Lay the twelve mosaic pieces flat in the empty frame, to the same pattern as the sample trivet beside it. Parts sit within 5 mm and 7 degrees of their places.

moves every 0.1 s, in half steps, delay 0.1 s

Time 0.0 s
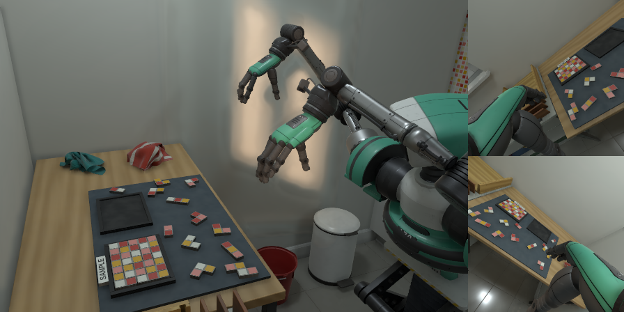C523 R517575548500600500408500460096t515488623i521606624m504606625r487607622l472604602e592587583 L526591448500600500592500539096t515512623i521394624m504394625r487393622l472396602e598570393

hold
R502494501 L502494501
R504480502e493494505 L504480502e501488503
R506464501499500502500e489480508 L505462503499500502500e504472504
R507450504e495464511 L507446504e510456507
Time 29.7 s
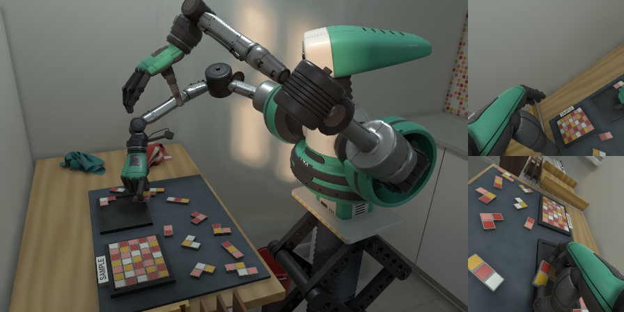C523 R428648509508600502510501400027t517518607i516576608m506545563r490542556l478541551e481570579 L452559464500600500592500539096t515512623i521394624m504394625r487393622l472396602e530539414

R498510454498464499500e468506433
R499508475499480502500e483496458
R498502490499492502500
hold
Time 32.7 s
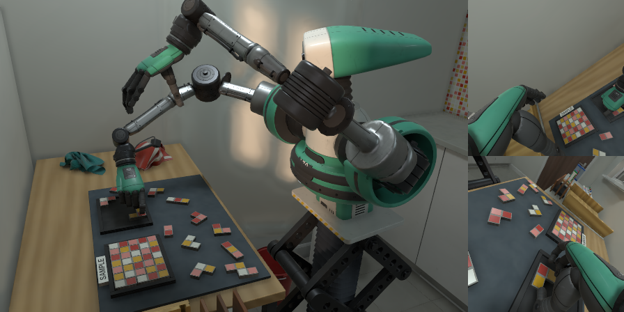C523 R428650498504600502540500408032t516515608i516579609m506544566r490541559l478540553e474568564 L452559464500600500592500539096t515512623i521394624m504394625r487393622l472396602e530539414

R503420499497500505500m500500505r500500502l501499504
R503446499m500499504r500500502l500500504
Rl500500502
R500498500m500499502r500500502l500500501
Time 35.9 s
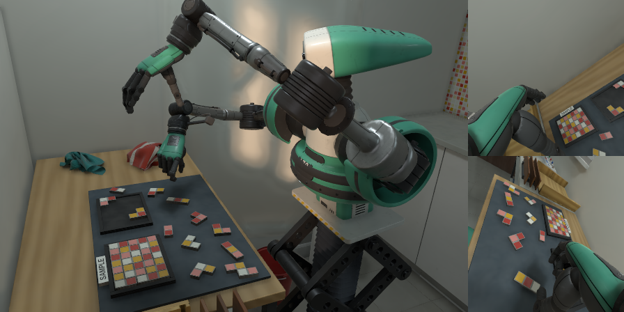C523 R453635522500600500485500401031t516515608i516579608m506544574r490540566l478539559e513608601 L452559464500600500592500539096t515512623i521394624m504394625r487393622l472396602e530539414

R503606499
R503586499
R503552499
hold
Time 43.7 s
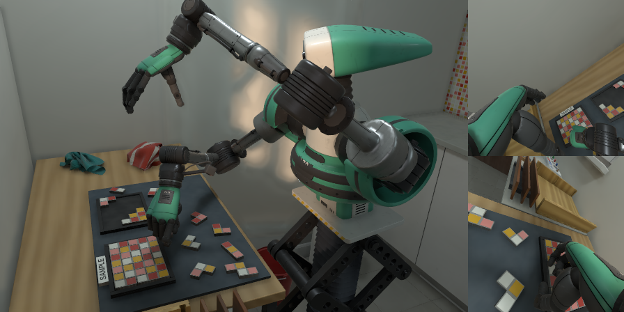C523 R461647456500600500484500401019t517523606i517570608m506544574r490540566l478539559e489631553 L452559464500600500592500539096t515512623i521394624m504394625r487393622l472396602e530539414

R598500495500556500500
R602504506500560500500
R602510515499560502500
R592518521500556500500
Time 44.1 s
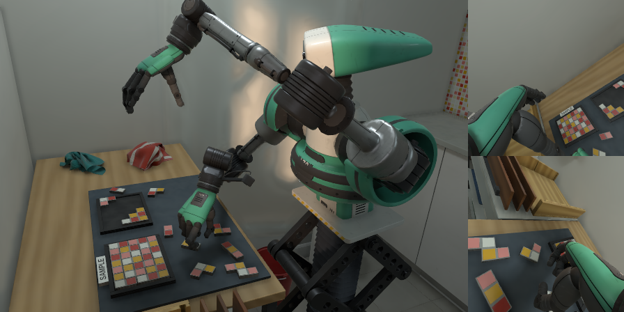C523 R481648455500600500448500415019t517523606i517570608m506544574r490540566l478539559e495637551 L452559464500600500592500539096t515512623i521394624m504394625r487393622l472396602e530539414

R575524524500548500500
R555530520500534500500
R537534516502522501500
R518524509503512499500
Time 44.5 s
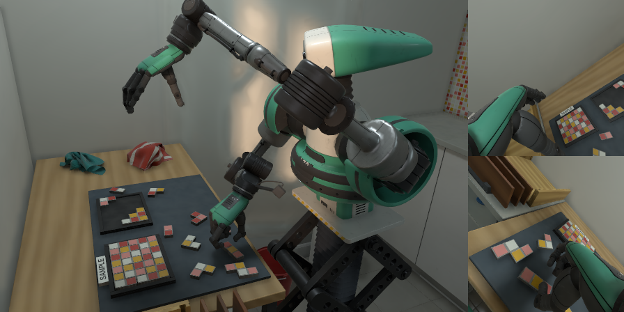C523 R497652458500600499423499436019t517523606i517570608m506544574r490540566l478539559e504644549 L452559464500600500592500539096t515512623i521394624m504394625r487393622l472396602e530539414

hold
hold
hold
hold
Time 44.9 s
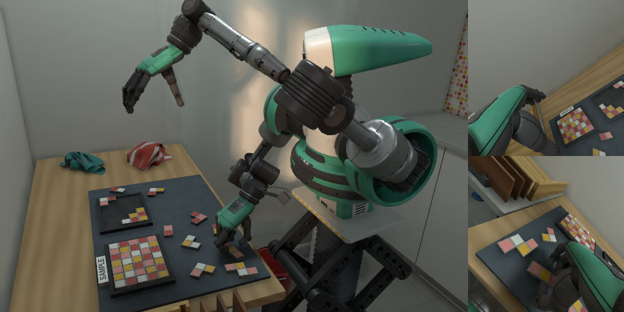C523 R499655460500600500420500441019t517523606i517570608m506544574r490540566l478539559e506645550 L452559464500600500592500539096t515512623i521394624m504394625r487393622l472396602e530539414

R500500500
R500502500
hold
hold
R500500500
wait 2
Re477490502
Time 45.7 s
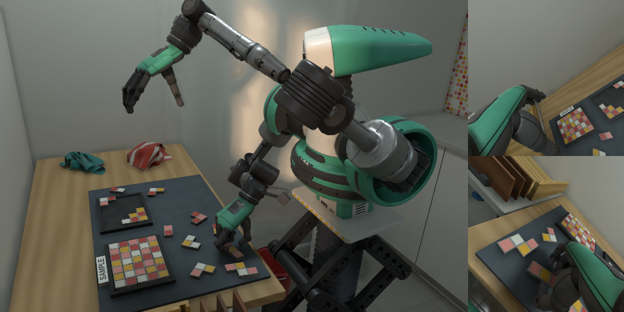C523 R499655460500600500420500440019t517523606i517570608m506544574r490540566l478539559e506645550 L452559464500600500592500539096t515512623i521394624m504394625r487393622l472396602e530539414

Re449470504
Re430454506
R498498499e429444503
R499498497500500500500e432440502
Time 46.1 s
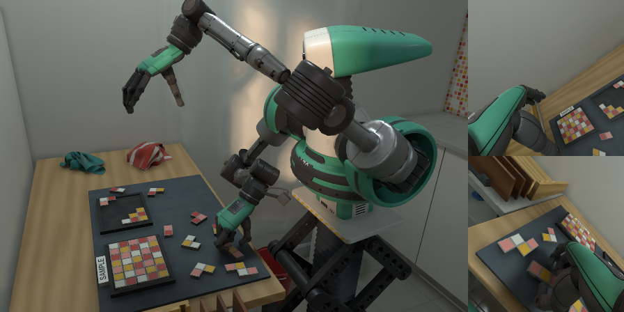C523 R499655460500600500420500440019t517523606i517570608m506544574r490540566l478539559e498640550 L452559464500600500592500539096t515512623i521394624m504394625r487393622l472396602e530539414

Re436438498
Re441436498
Re445434495
Re448430492
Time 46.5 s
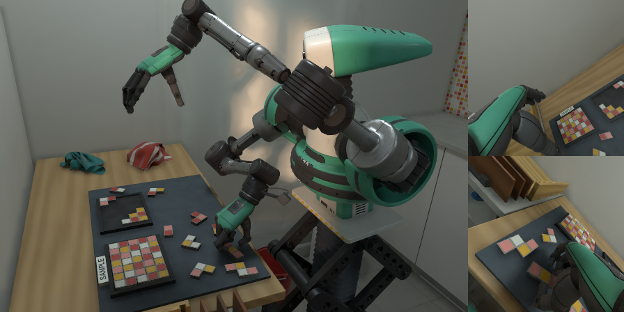C523 R499655459500600500420500441019t517523606i517570608m506544574r490540566l478539559e486628550 L452559464500600500592500539096t515512623i521394624m504394625r487393622l472396602e530539414

Re452430489
Re457428488
R500498500500498500500e461426485
R500498500e466422483
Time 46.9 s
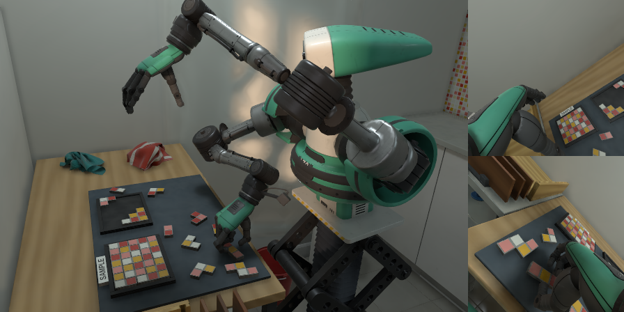C523 R499656459500600500419500441019t517523606i517570608m506544574r490540566l478539559e476614548 L452559464500600500592500539096t515512623i521394624m504394625r487393622l472396602e530539414

Re471424481
R500498500e483446485
R500500500500500500500e492476494
hold
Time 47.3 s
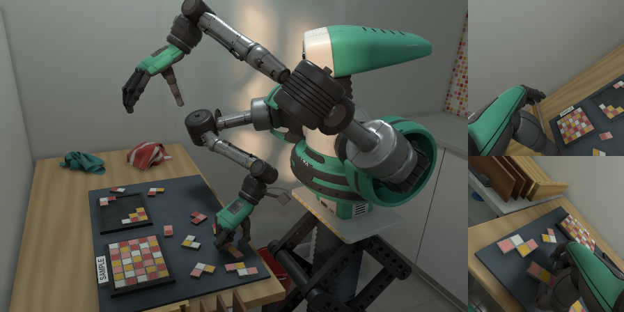C523 R499655460500600500420500440019t517523606i517570608m506544574r490540566l478539559e470600545 L452559464500600500592500539096t515512623i521394624m504394625r487393622l472396602e530539414

hold
Rt500501500i500499500
R500506500500502500500t500505500i500495500
R500510500
R500510500i500495500
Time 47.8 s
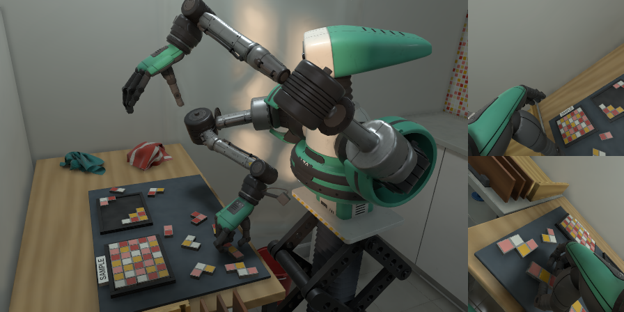C523 R499656459500600500420500441017t517524606i517569608m506544574r490540566l478539559e470600545 L452559464500600500592500539096t515512623i521394624m504394625r487393622l472396602e530539414

Ri501495500
Rt501502500i501495500
Ri501495500
Rt500499500i500499500
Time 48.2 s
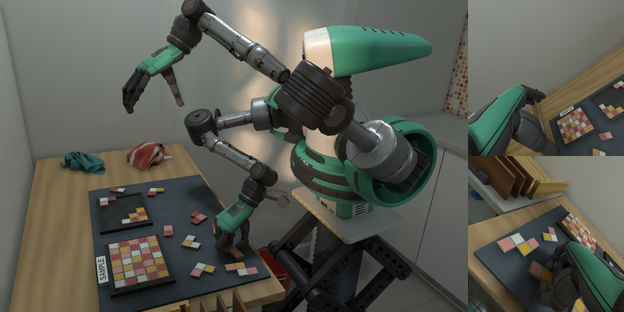C523 R499657459500600500419500441010t517528607i518563608m506544574r490540566l478539559e470600544 L452559464500600500592500539096t515512623i521394624m504394625r487393622l472396602e530539414

Rt500503498i500496498m500500499r500500499l501500499
Rt500507497i501493496m500500497r500500497l501501497
Rt501509496i502491495
Rt500508496m500500497r500500497l501500497
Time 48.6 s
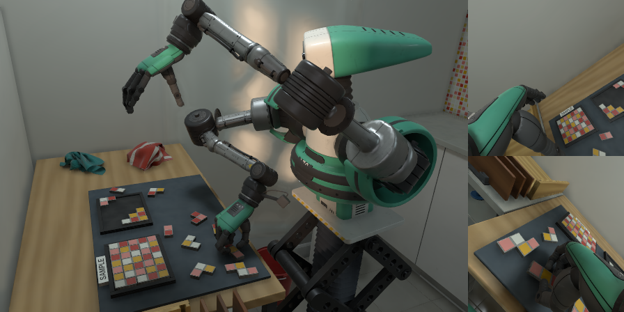C523 R499657459500600500419500441010t518528607i518563608m506544572r490540564l479539557e470600544 L452559464500600500592500539096t515512623i521394624m504394625r487393622l472396602e530539414

R500492500t500510496i502489495m500500497r500500497l500500498
R500480500m500500497l500500498
R492470503m500500497r500500497l500500498
R478466509500502500500
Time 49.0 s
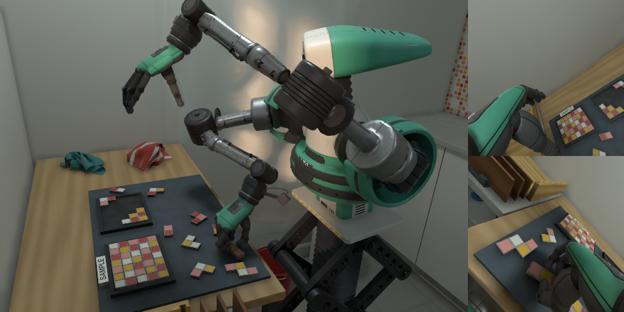C523 R499655460500600500419500441009t517529608i518562609m506544568r490540561l479540555e470600545 L452559464500600500592500539096t515512623i521394624m504394625r487393622l472396602e530539414

R455468518498504499500m500500497r500501497l500501498
R436474526498504499500
R416482534498506499500t501510494m500500497r500501498l500501498e512470580
R401488538500506500500e517468582
